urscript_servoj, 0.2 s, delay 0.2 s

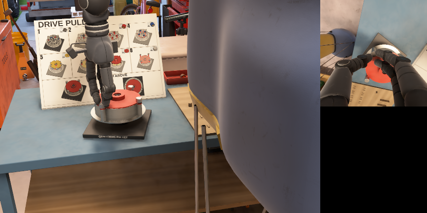R joints 121 -23 -134 104 -31 16 -156, 546 275 119, 1 -1 -100, 99 16 1, 5, tips 0 -15 176, 15 13 178, -15 12 178. Torso joints 855. Camera -428 410 534, 87 -26 -42, -30 -95 -2
servoj([2.1052, -0.3934, -2.3352, 1.8133, -0.5436, 0.2795, -2.7211])
rq_move(247)
set_thumb([0.000, -0.015, 0.176])
set_index([0.015, 0.013, 0.178])
set_middle([-0.015, 0.012, 0.178])
set_torso([0.855])

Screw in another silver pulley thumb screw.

servoj([2.1038, -0.3924, -2.3368, 1.8115, -0.5425, 0.2824, -2.8015])
rq_move(246)
set_thumb([0.000, -0.015, 0.177])
